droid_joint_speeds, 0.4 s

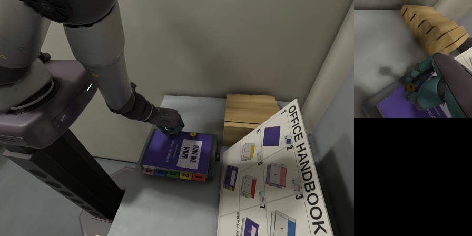R joints 12 68 26 136 3 -53 -39, 349 135 62, 0 1 -100, 89 46 0, 11, tips 13 32 124, 24 57 126, 6 59 125, -10 40 61, -21 40 55. Torso joints 800. Base. Camera 535 -267 586, -25 64 -72, 97 22 -13

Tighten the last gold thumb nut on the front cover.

[-0.22, 0.39, 0.69, -0.34, 1.75, -0.98, 0.83, 1.00, 0.007, 0.017, -0.008, -0.001, -0.007, -0.002, -0.001, -0.007, -0.003, 0.000, 0.000, -0.005, -0.001, 0.001, -0.006, -0.001, 0.000, 0.000, 0.000]
